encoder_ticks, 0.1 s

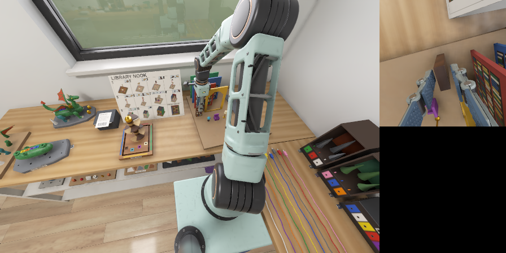R joints 18 38 18 99 -16 46 -86, 540 -35 890, -1 0 -100, 100 7 -1, 32. Torso joints 355. Base. Head -10 55. Camera -9 123 1480, 56 -10 -82, -17 -99 0
2249,2485,2258,3170,1865,2571,1071,32,355,0,0,2048,1936,2675

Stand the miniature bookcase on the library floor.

2248,2492,2256,3173,1862,2561,1073,32,355,0,0,2048,1937,2675
